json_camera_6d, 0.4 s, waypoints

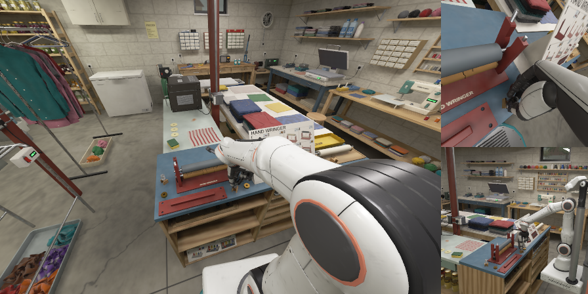R 75 182 764, -11 85 51, 66 -32 68, 10, tips 22 51 176, 33 80 177, 8 86 178, -14 60 81, -31 58 74. Base. Camera 676, 0 -79 -62
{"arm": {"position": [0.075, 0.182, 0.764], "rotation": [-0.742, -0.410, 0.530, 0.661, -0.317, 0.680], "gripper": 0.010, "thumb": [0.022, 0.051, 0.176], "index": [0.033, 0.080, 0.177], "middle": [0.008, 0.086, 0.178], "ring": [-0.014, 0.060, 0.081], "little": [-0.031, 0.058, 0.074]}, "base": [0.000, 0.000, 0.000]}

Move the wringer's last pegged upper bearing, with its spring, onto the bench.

{"arm": {"position": [0.075, 0.186, 0.767], "rotation": [-0.742, -0.410, 0.530, 0.661, -0.317, 0.680], "gripper": 0.000, "thumb": [0.021, 0.058, 0.174], "index": [0.033, 0.078, 0.176], "middle": [0.008, 0.081, 0.176], "ring": [-0.014, 0.061, 0.080], "little": [-0.030, 0.059, 0.073]}, "base": [0.000, 0.000, 0.000]}
